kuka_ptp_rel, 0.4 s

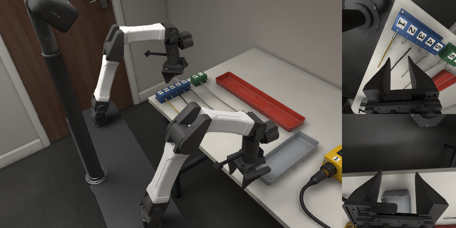R joints -1 28 92 62 90 1, 398 -303 61, -2 0 -100, 2 100 0, 75. L joints 3 26 75 78 86 -44, 423 301 144, 2 -8 -100, 73 68 -4, 40. Camera -73 -933 1036, 28 71 -64, 89 -44 -10

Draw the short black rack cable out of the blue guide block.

L: PTP_REL {A1 -2.02, A2 3.14, A3 -0.26, A4 -2.34, A5 -3.14, A6 -17.65}
